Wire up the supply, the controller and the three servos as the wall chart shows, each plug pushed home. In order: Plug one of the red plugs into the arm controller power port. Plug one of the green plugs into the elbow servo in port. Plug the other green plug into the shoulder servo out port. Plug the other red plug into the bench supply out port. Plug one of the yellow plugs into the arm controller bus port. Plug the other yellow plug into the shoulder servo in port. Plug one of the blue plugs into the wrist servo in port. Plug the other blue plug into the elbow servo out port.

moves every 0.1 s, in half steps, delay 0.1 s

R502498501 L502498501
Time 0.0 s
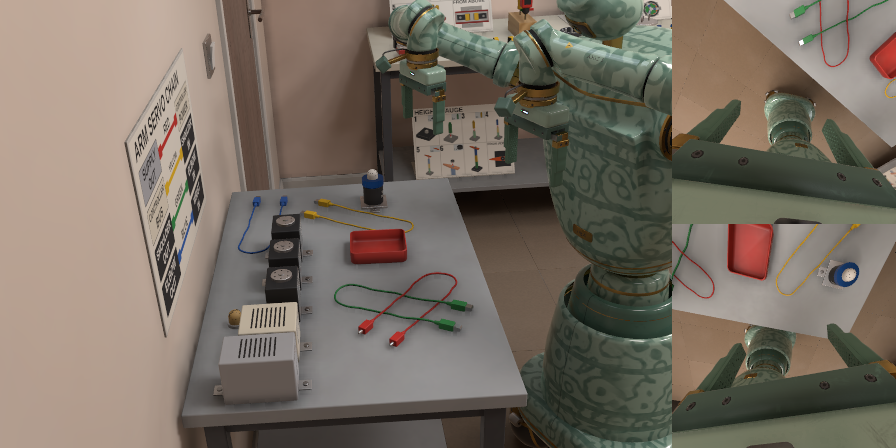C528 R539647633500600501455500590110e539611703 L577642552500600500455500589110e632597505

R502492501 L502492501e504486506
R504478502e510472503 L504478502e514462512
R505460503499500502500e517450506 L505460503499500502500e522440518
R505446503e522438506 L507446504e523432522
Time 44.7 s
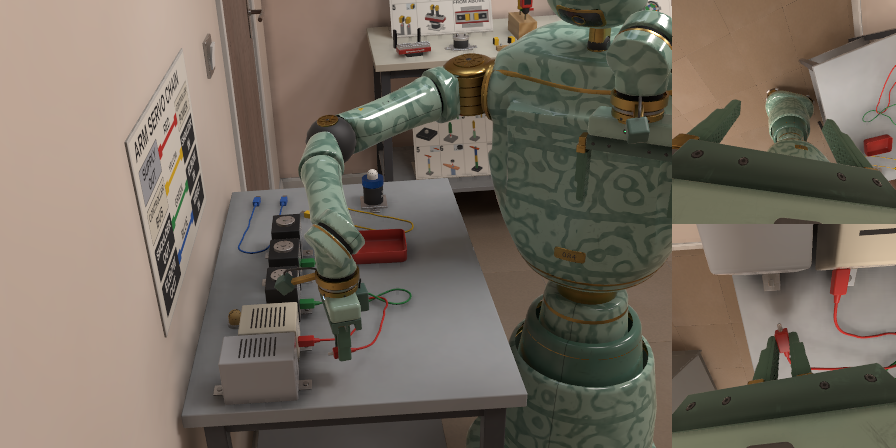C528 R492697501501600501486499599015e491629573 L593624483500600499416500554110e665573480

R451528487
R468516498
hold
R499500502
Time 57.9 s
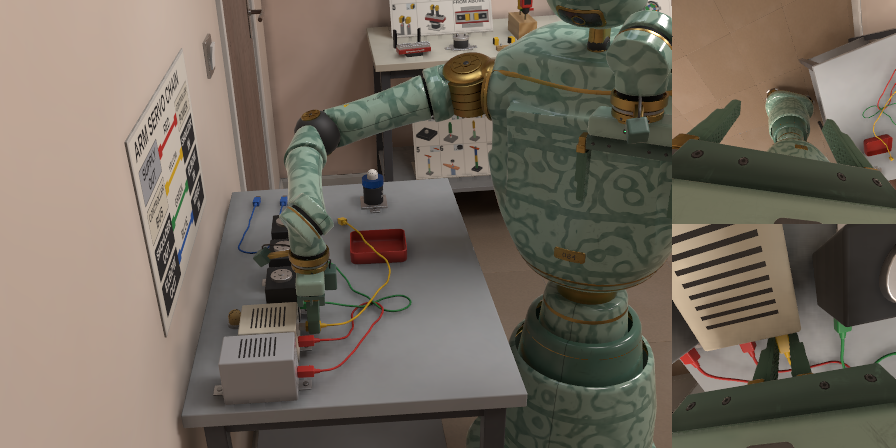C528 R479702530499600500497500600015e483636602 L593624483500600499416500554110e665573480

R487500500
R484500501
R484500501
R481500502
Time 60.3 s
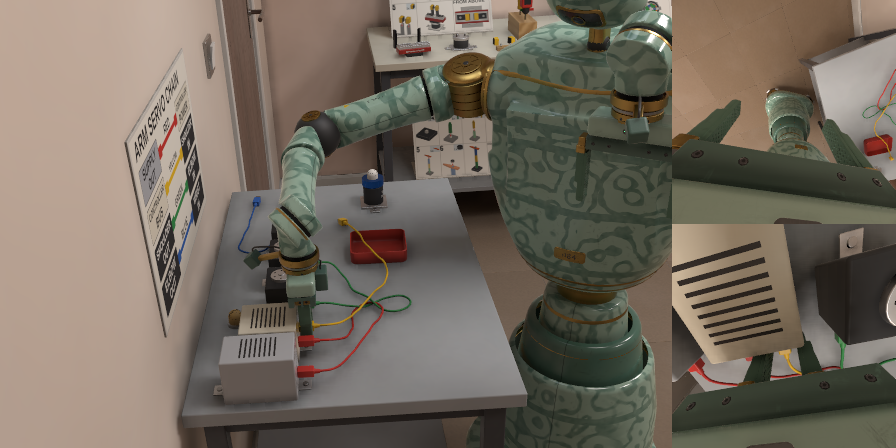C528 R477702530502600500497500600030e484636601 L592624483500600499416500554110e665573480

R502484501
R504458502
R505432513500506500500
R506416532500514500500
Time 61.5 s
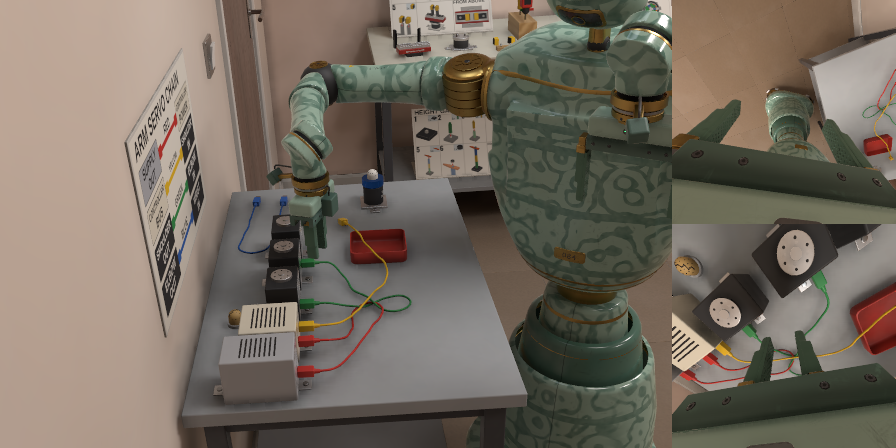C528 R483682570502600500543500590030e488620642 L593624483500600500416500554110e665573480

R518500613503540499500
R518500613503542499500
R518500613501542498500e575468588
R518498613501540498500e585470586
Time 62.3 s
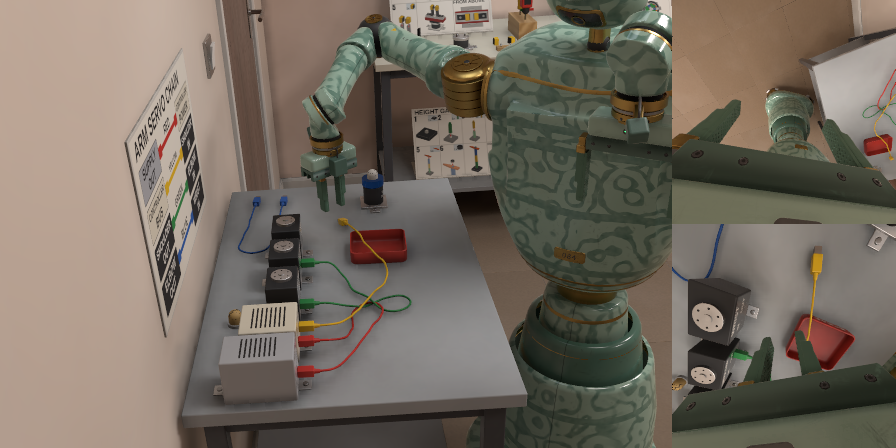C528 R489683614502600500583498555030e517608675 L593624483500600500416500554110e665573480

R517534602501532498500e581496535
R517558588503528499500e563510526
R511566568502520501500e540520518
R508564546502512501500e520524510
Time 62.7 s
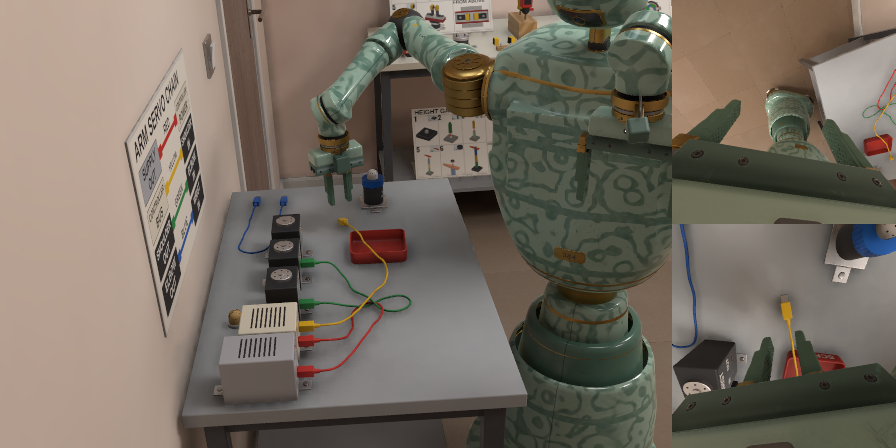C528 R493693635503600500594497534030e536609684 L593624483500600500416500554110e665573480

R506544525500506500500e507518504
R504520511e502508501
Re502500501
hold
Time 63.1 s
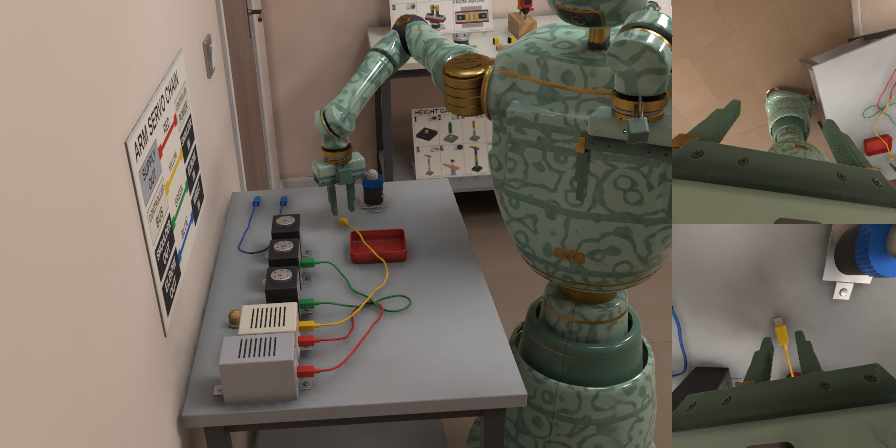C528 R493699638503600500595497532030e538611684 L593624483500600499416500554110e665573480

hold
R501514494
R501530489502500501500
R500538491e482522496
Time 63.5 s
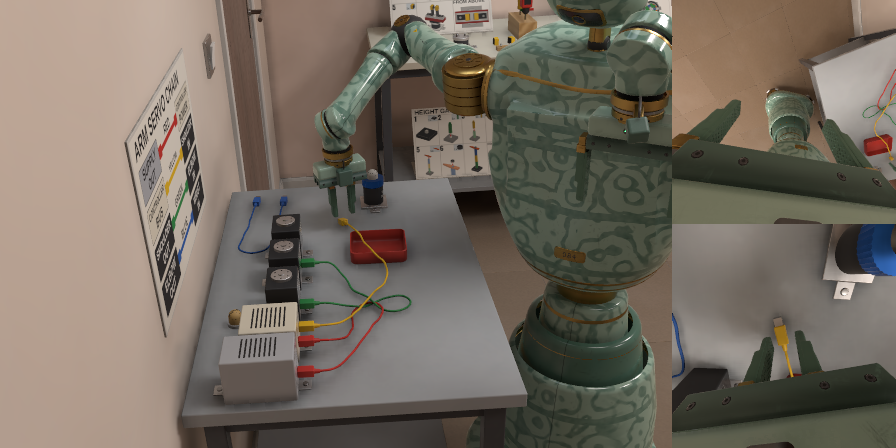C528 R493702637503600500595497532030e535612684 L593624483500600499416500554110e665573480

R500534496e488524497
R501520498
hold
hold
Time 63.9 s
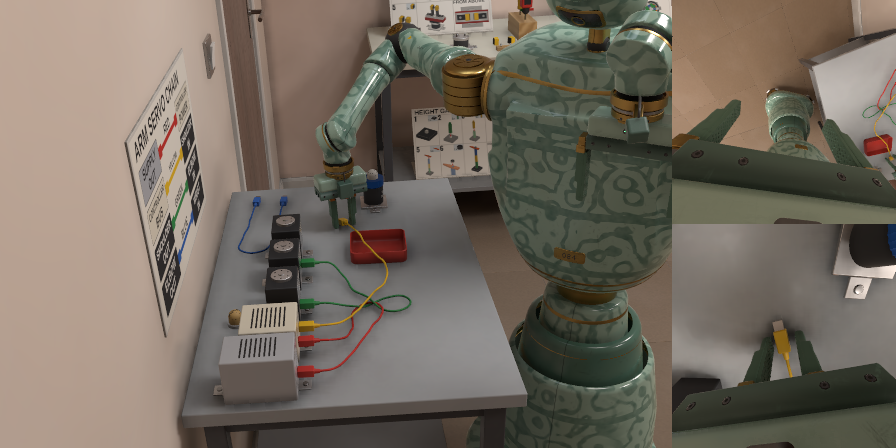C528 R493707636503600501595497532030e534615683 L593624483500600499416500554110e665573480

R500500500500498500470
R500500500
hold
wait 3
R500494500
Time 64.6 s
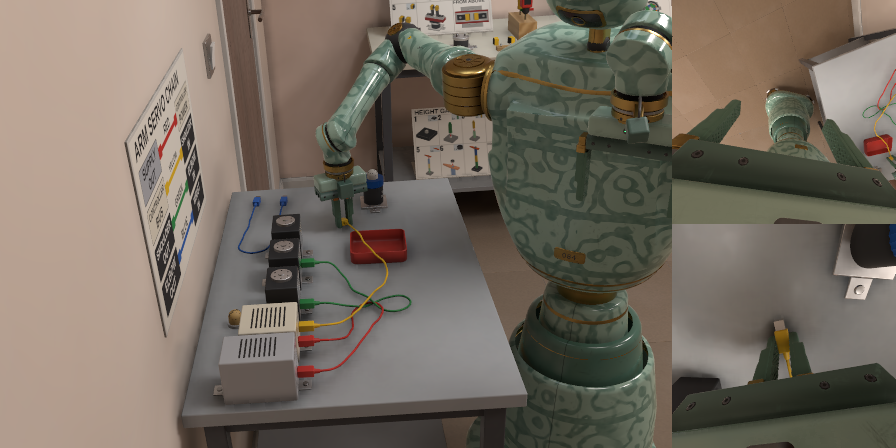C528 R493707636503600501595497533015e534615683 L593624483500600499416500554110e665573480

R501474498
R500450496500496500500
R498424481500482500500e512470503
R494412466500468500500e501472498
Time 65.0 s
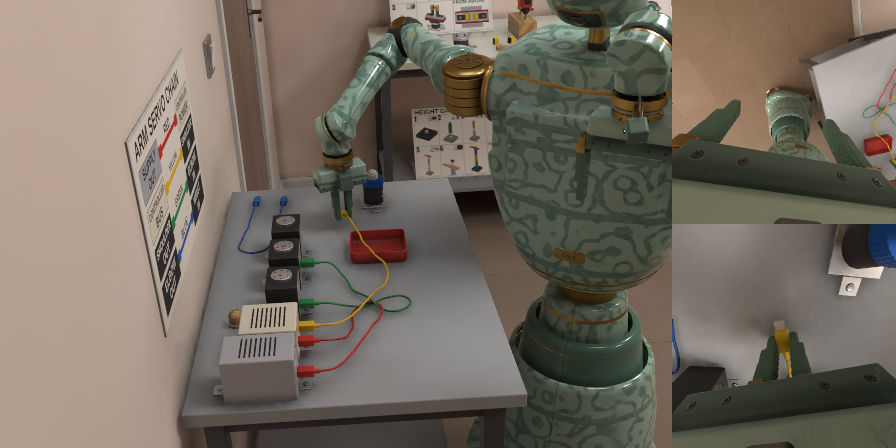C528 R493700636502600501594498535015e535612683 L593624483500600499416500554110e665573480

R494420444498458499500e477478489
R493438423498452499500e450488480
R490458406498446499500e425502467
R490478397498440499500e408512455
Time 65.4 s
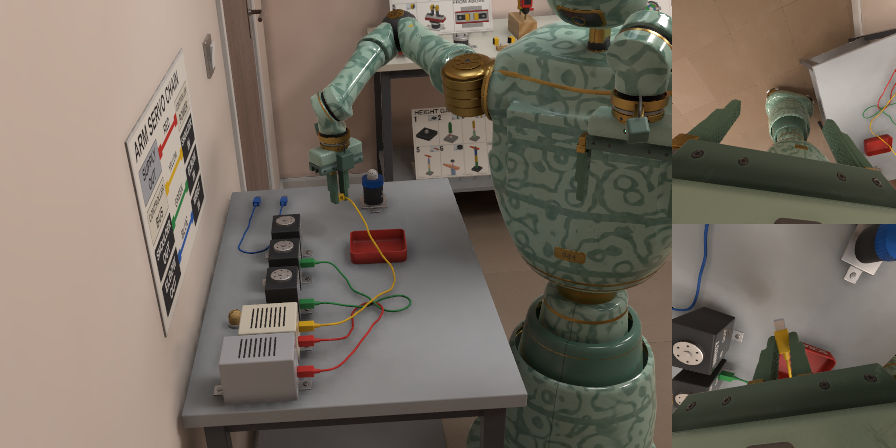C528 R492684620502600501575498566015e526608680 L593624483500600499416500554110e665573480

R490492393498440499500e402522445
R490498393497440501500e405526435
R490502393497440501500e408528428
R491510395497442501500e414528420
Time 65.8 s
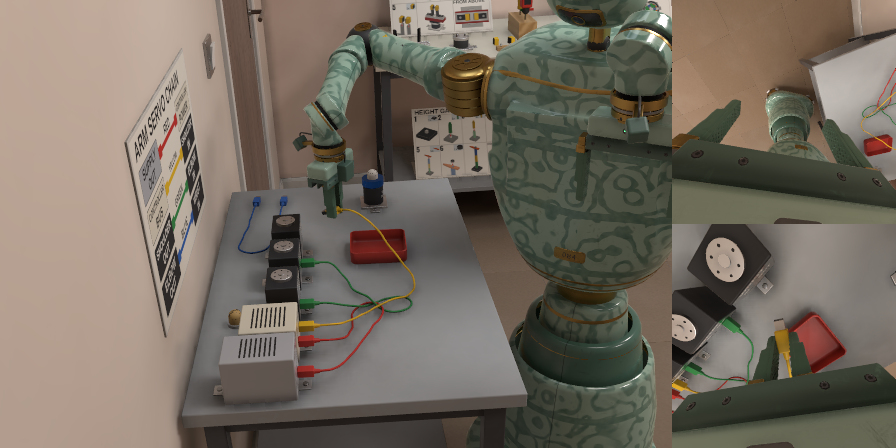C528 R490683598502600501540498592015e506613667 L593624483500600499416501554110e665573480

R491526400497446501500e424532418
R492544412497452501500
R489566432499460502500
R483578454499468502500
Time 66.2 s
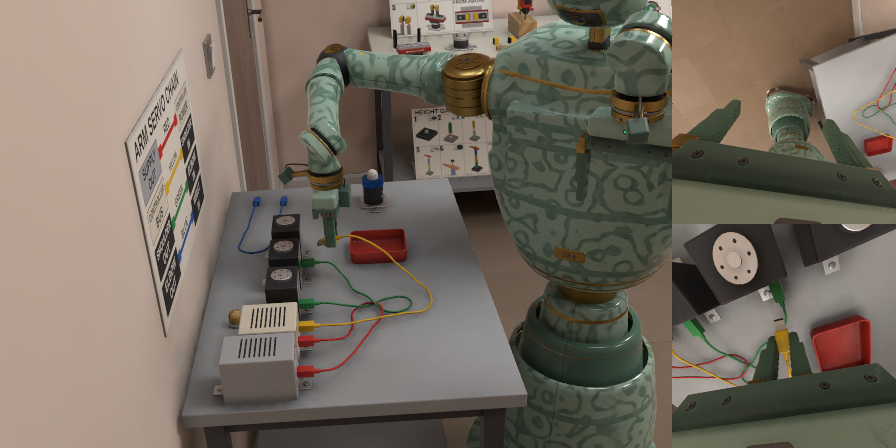C528 R488690581502600501508499600015e495618653 L593624483500600499416500554110e665573480

R472564475498482499500
R467540490
R476518499499500502500
R490506502
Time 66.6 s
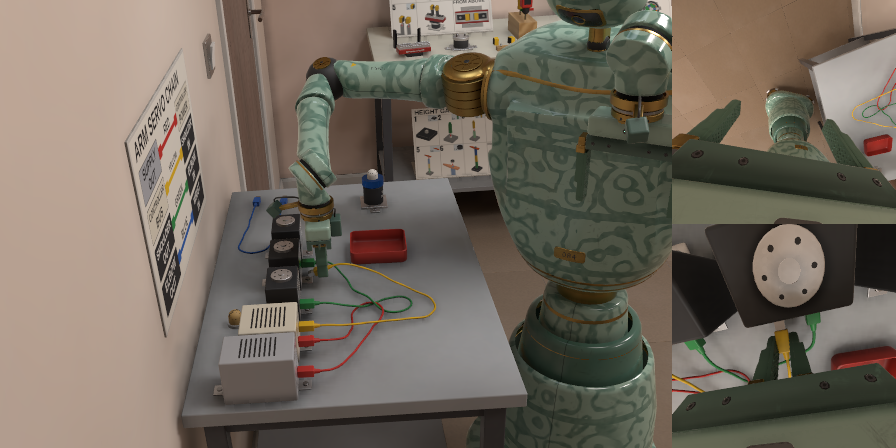C528 R482702576502600500497500600015e489622643 L593624483500600499416500554110e665573480

hold
hold
R501500503499500502500
R499500502498500513500
R497502501499500524500
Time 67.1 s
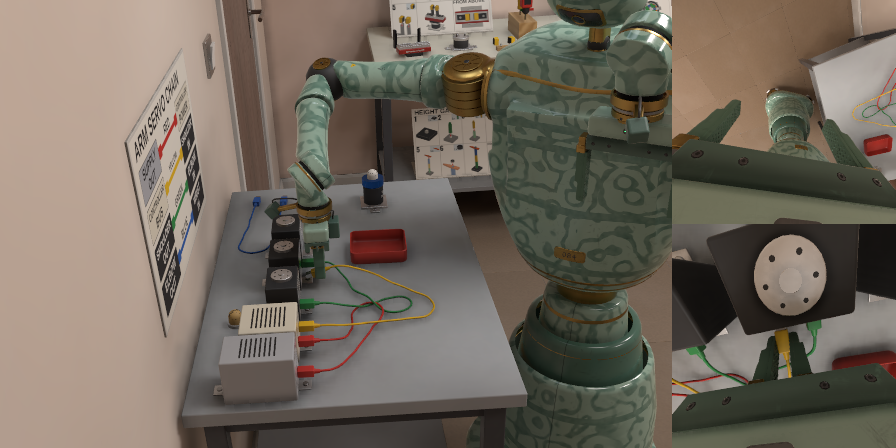C528 R482702576500600500497500600015e489622644 L593624483500600499416500554110e665573480

R496502500499502529500
R496502500499500529500
R496502500498500530500
R496500498499500529500
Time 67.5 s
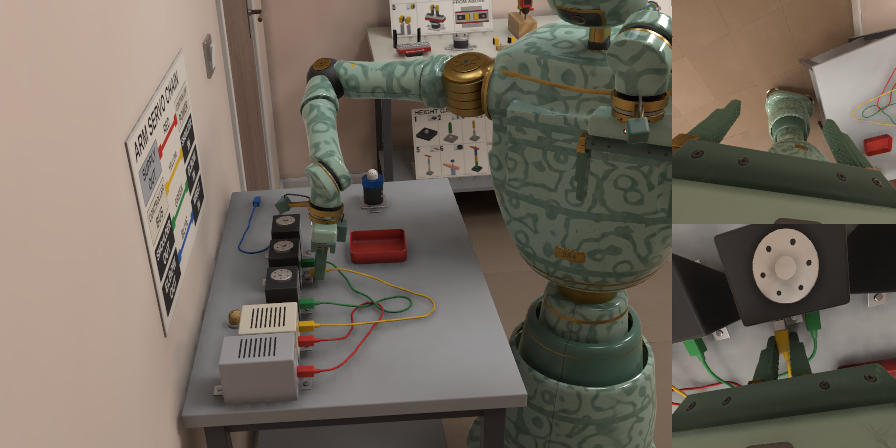C528 R481703576483599500497500600015e489622644 L593624483500600499416500554110e665573480

R494500499500500518500
R491500500
R488500501
R488498501
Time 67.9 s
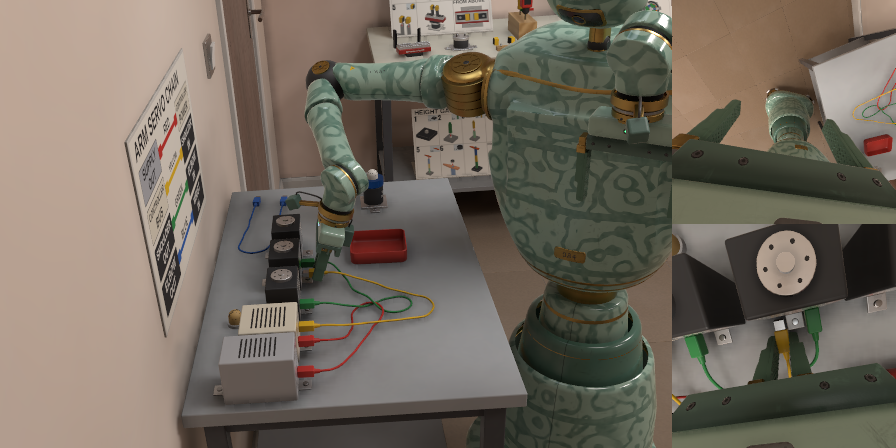C528 R479703575470595499497500600015e489623643 L593624483500600499416500554110e665573480

R488498501
R486500502
R484500501
R484500501
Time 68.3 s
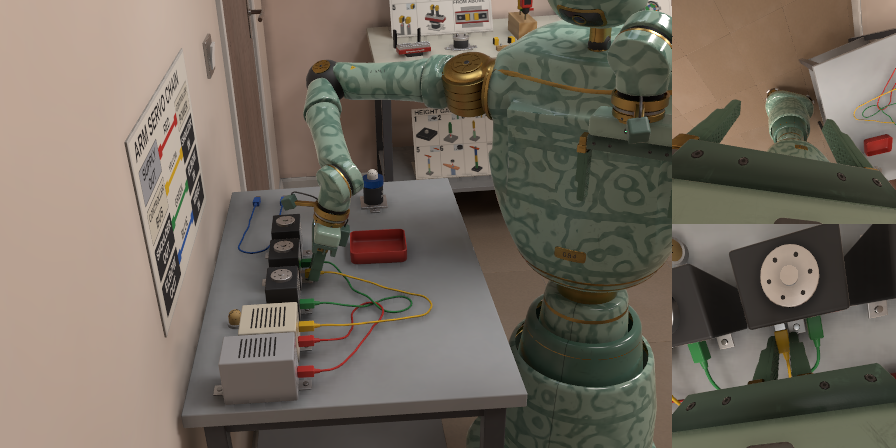C528 R478703575470595499497500600015e489623643 L593624483500600499416500554110e665573480

R484500501
R479500501
R475500501
R475500501
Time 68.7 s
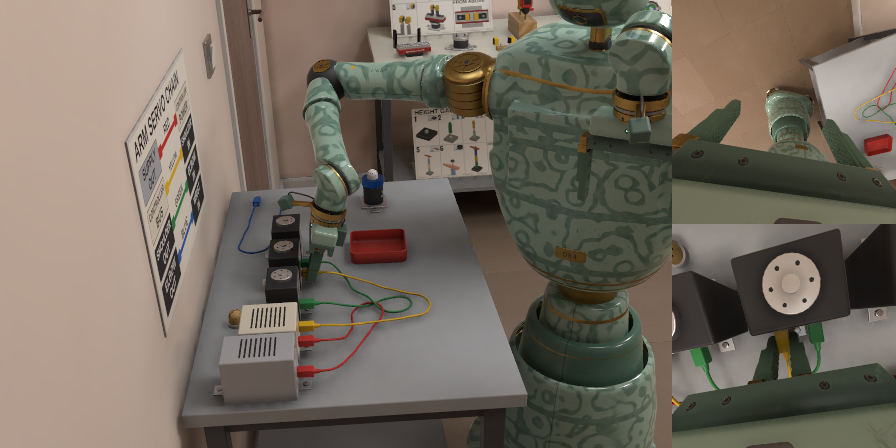C528 R476703575471596499497500600015e489623643 L593624483500600499416500554110e665573480

R475500501
R470502501
R497502501500500500500
R496502500500500504500
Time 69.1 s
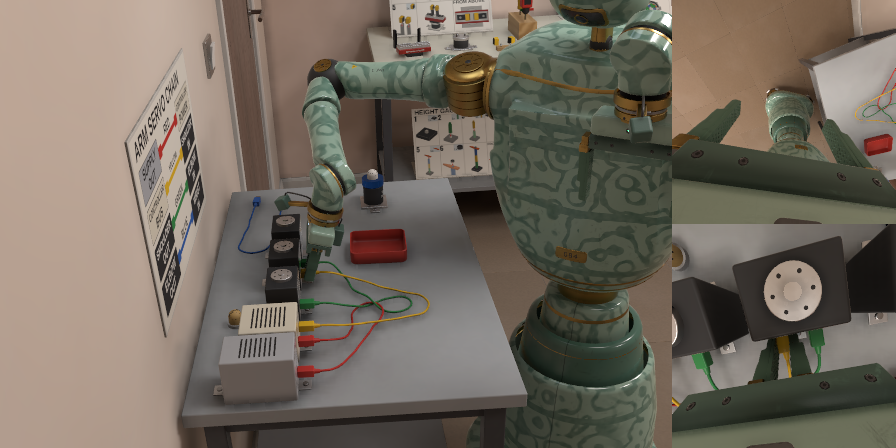C528 R476703575473596499497500600015e489623643 L594624483500600499416500554110e665573480

hold
hold
hold
hold
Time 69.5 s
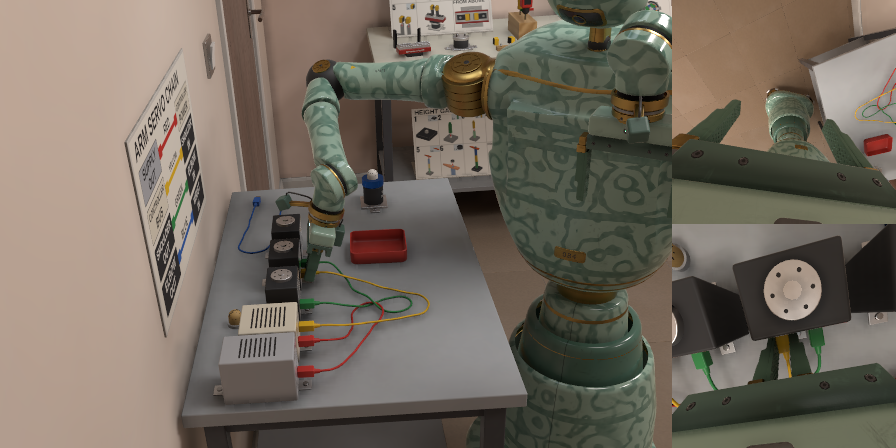C528 R476703575471596499497500600015e489623643 L593624483500600499416500554110e665573480

R497500501498502504500
hold
R499500502
hold
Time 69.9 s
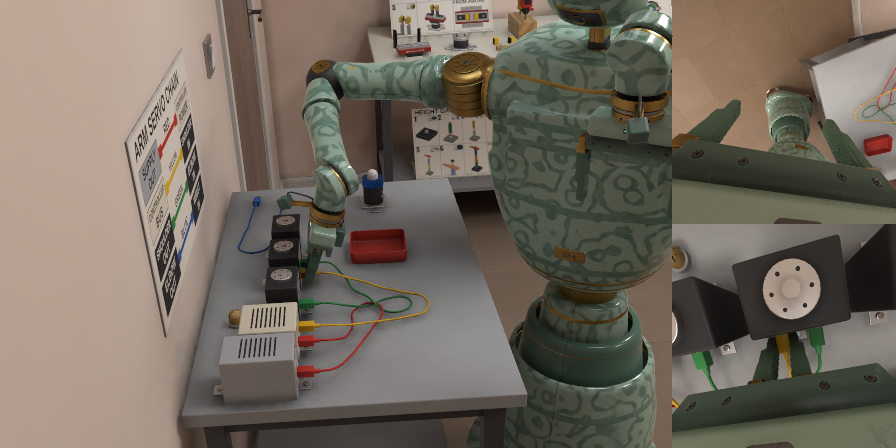C528 R476703575470595499498500600015e489623643 L593624483500600499416500554110e665573480

hold
R499500502502500501515
hold
R500500500500500500500
hold
R504484502
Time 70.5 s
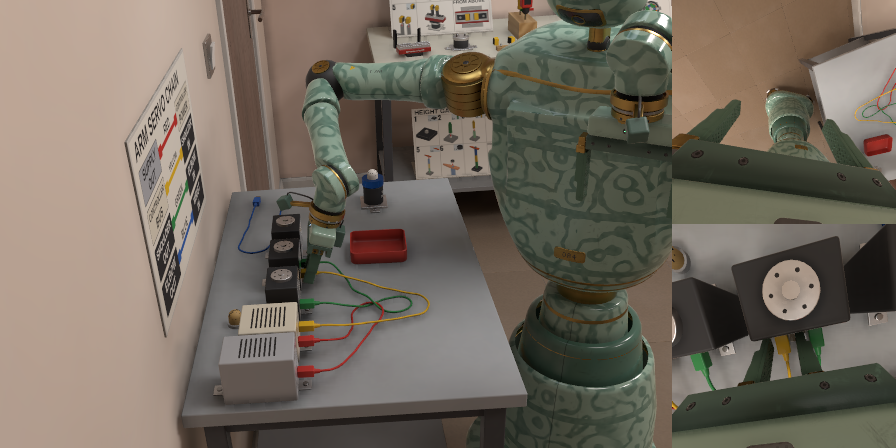C528 R475703575470595499497500600030e489623643 L593624483500600499416500554110e665573480

R512458503
R514430513500506500500
R508408529500518496500
R496410554499530493500
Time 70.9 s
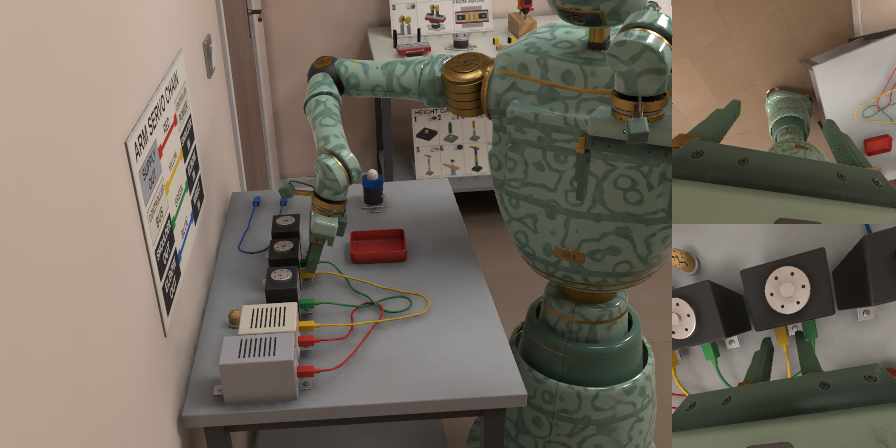C528 R477693577470595500501500600030e492619649 L593624483500600499416500554110e665573480

R485428580499538493500
R480454599500546491500
R477476611499550488500e560482569
R474490616498554490500e562486564
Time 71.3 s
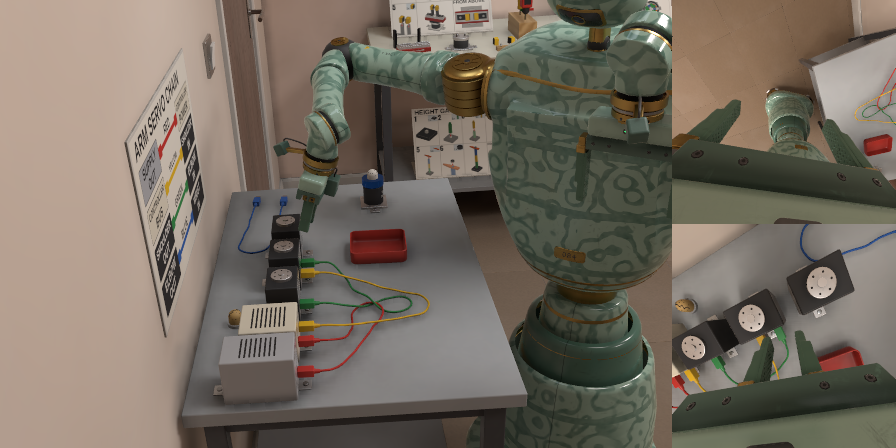C528 R475680591475597506524500597030e499615659 L593624483500600500416500554110e665573480

R476498617495558491500e562484555
R477500616495560491500e560482550
R477500616494560490500e556486541
R476500613493558492500e550490534
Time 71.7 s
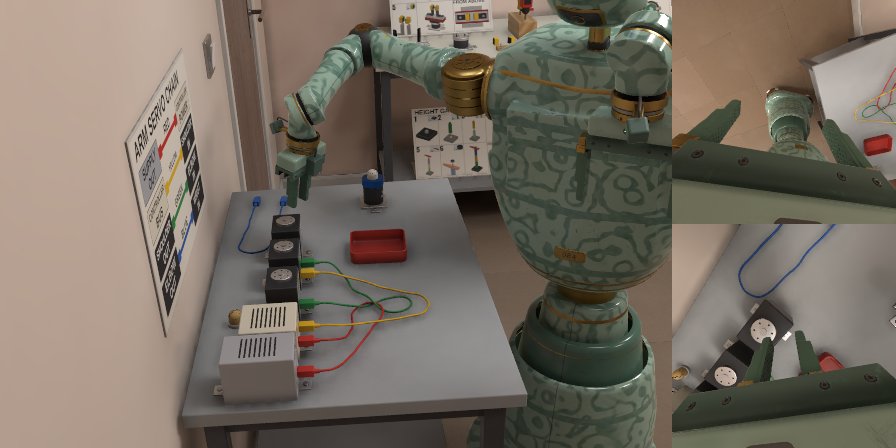C528 R469679618487599511565500576030e515611674 L593624483500600499416500554110e665573480

R478500614493560492500e545490527
R478500612492558494500e540494522
R477500611493556496500e535500519
R476510608493554496500e524506514
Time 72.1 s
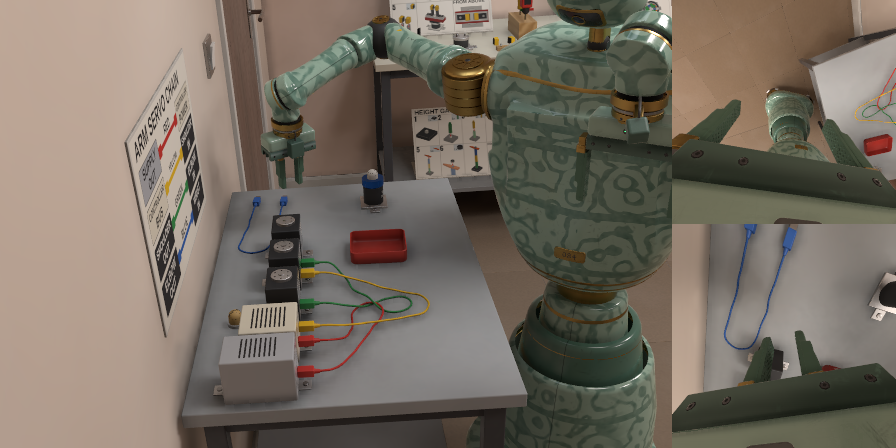C528 R464679639497600509589499546030e522610678 L593624483500600500416500554110e665573480

R477528607492552498500
R477550593492548498500
R482572578494542499500
R487580558496532500500e488540497
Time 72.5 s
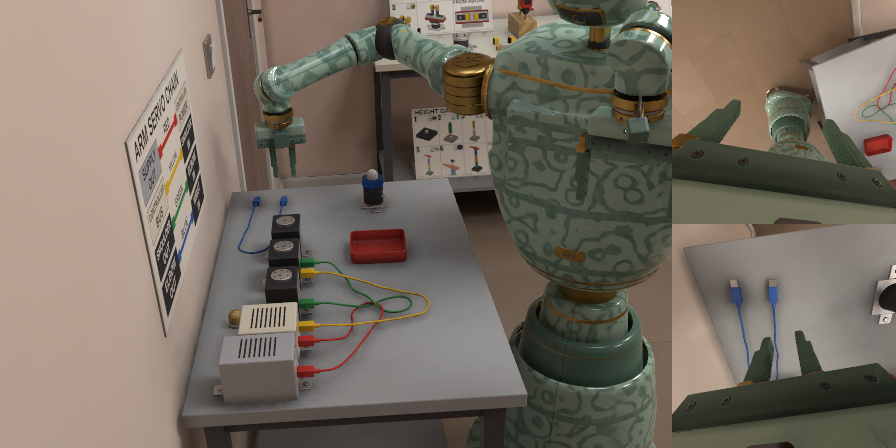C528 R459685661502600503599498510030e526612680 L593624483500600499416500554110e665572480

R491572540499520502500
R495548520
R498522508501502503500
hold
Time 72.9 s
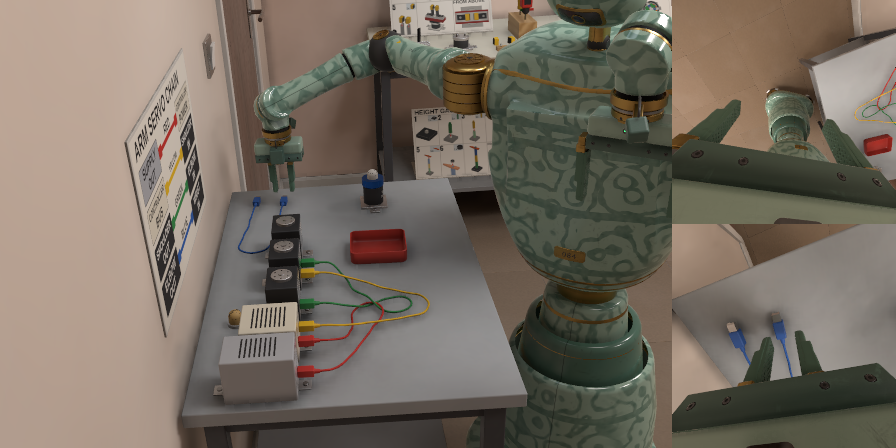C528 R457700670502600500600498493030e523619679 L593624483500600499416500554110e665572480

hold
hold
R496516500
R494530499
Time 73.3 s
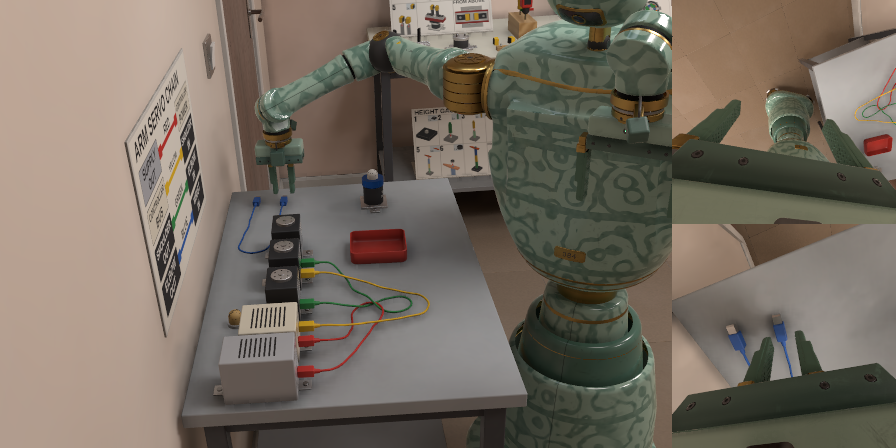C528 R457700670501600500600499493030e524619679 L593624483500600499416500554110e665572480

R495534497
R498530499
R500518500
R502506501
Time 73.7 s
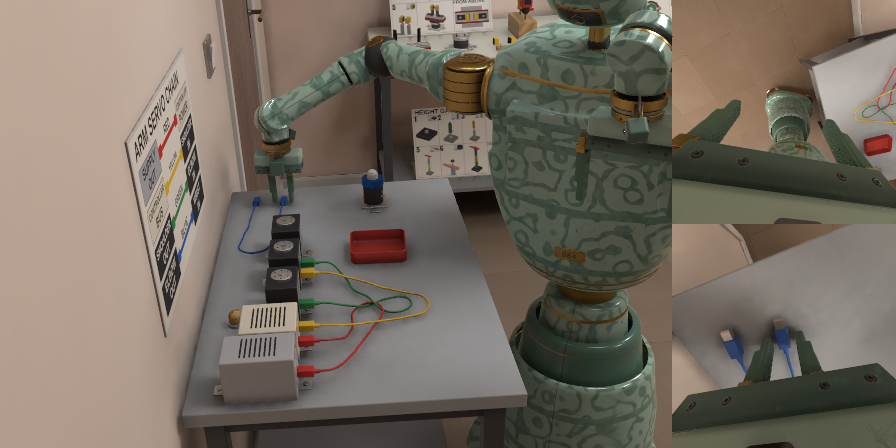C528 R456707670501600500600499493030e521621677 L593624483500600499416500554110e665572480

hold
hold
R500500500500500500470
hold
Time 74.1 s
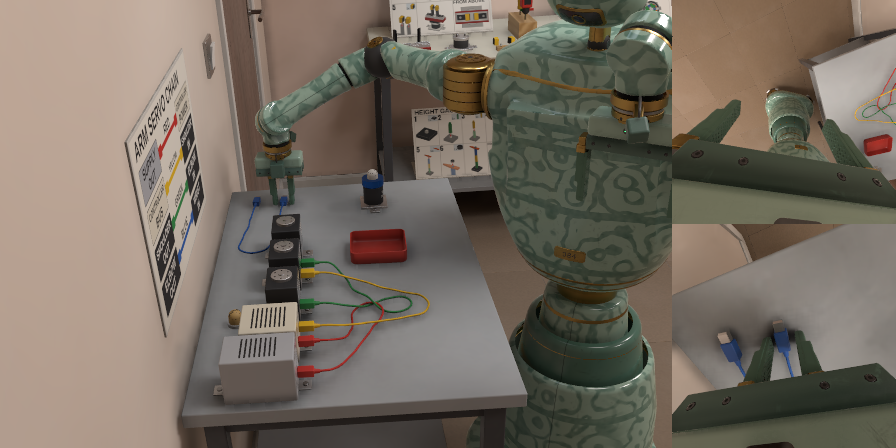C528 R456707670501600500600499493030e521621677 L593624483500600499416500554110e665572480

hold
hold
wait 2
R500494500
R501470498500496500500e513494506
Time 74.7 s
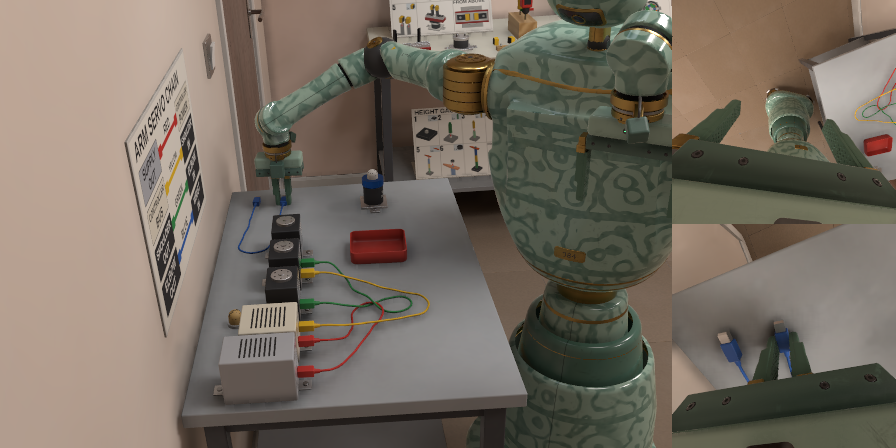C528 R456707670501600500600499493015e521621677 L593624483500600499416500554110e665572480

R505444494500492500500
R519428476500476500500
R534426454498458499500
R551448432498444499500e540480518
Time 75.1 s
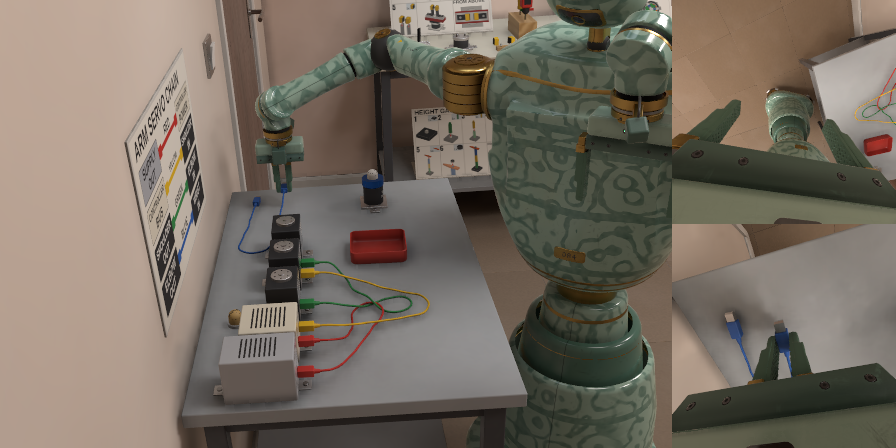C528 R459694665500600500599500510015e526616680 L593624483500600499416500554110e665573480

R562472415498436499500e535494515
R566490407498430499500e524502510
R566496406499426497500e516504508
R567500404499422497500e505506503
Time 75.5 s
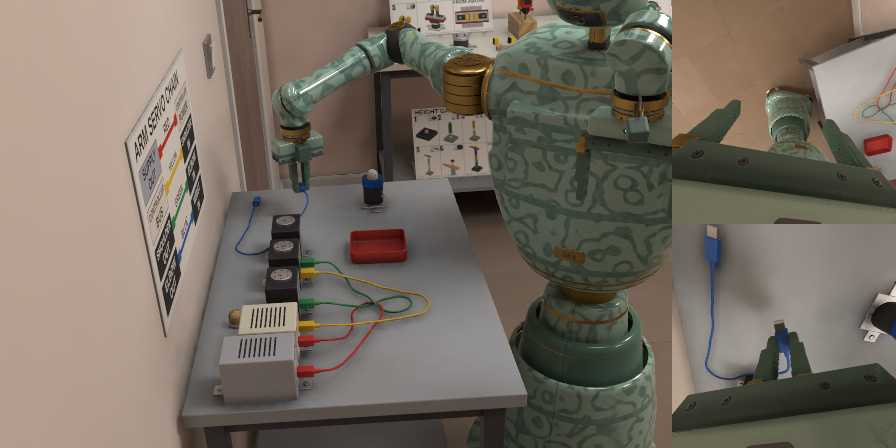C528 R472690647500600501583500556015e532615683 L593624483500600499416501554110e665573480

R565500405499422497500e496506500
R560500400498422499500e481506493
R549500395498424499500e458510482
R533502392499430497500e434512470
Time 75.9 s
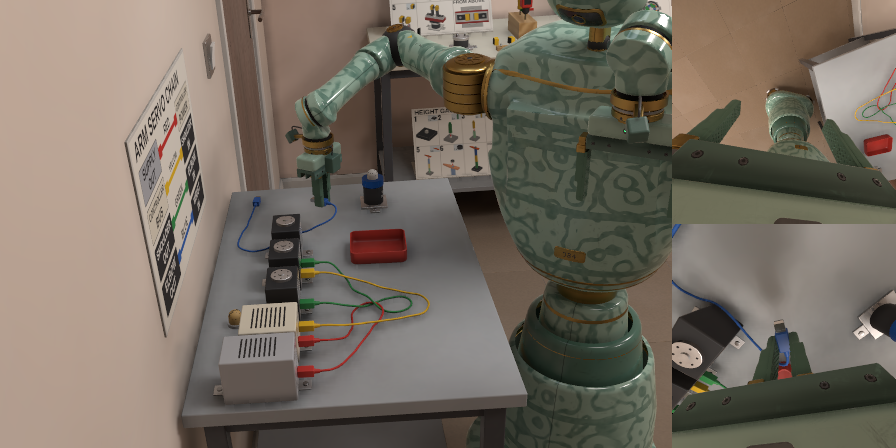C528 R485690626500600500541500591015e528617681 L593624483500600499416500554110e665573480

R518508391499436497500e416512454
R506532401498444499500e413512446
R495554420497456501500e420516441
R476552455497476501500e446516456
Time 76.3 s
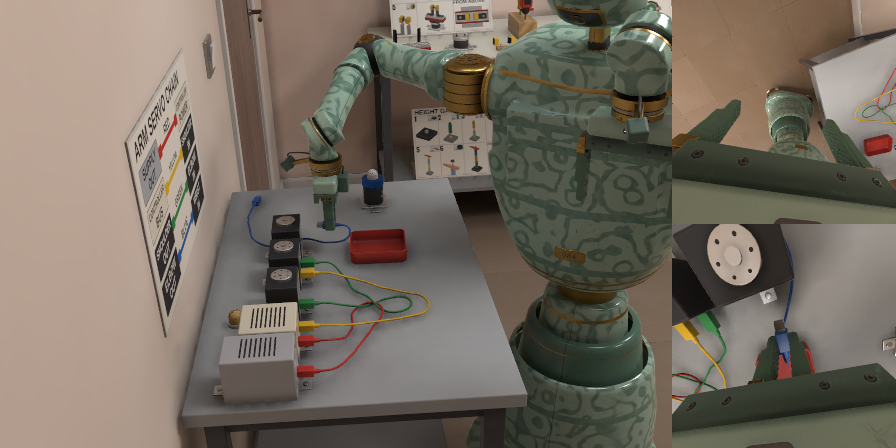C528 R487695608501600501504499600015e515619673 L593624483500600499416500554110e665573480

R463538480499490502500
R473520496
R488506501
hold
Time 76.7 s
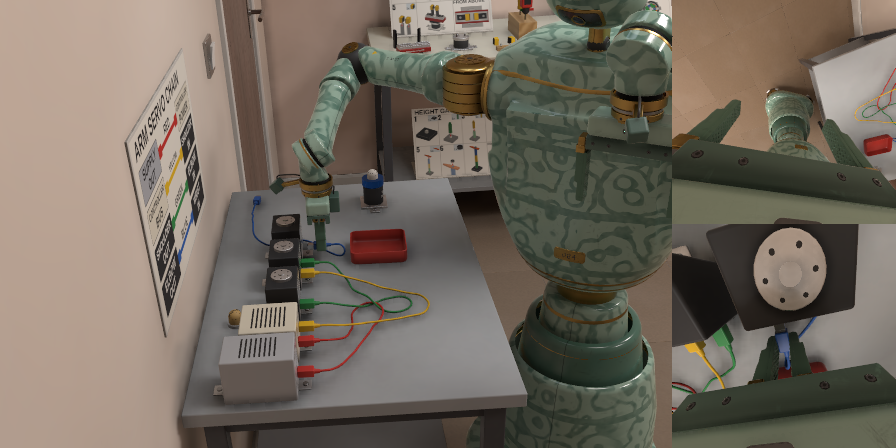C528 R481702603500600500497500600015e506621666 L593624483500600499416500554110e665573480

hold
R500500500
hold
hold
R496500498
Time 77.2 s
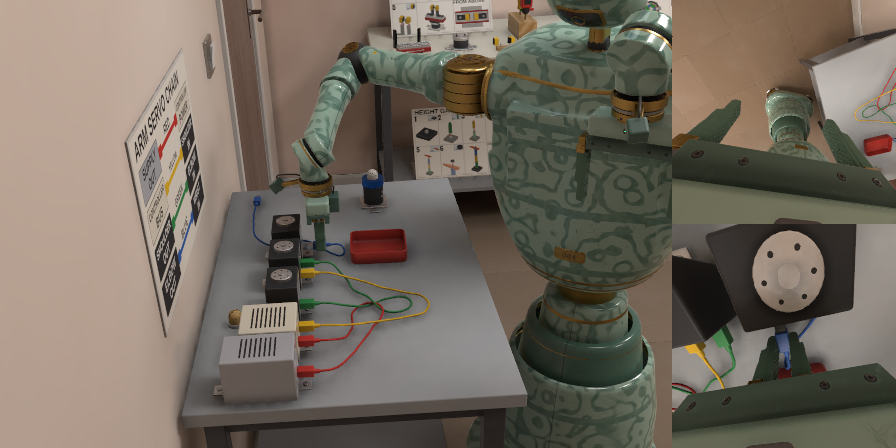C528 R481702603500600500497500600015e506621666 L593624483500600499416500554110e665573480

R490502497499502502500
R488500497
R489500499
R489498499
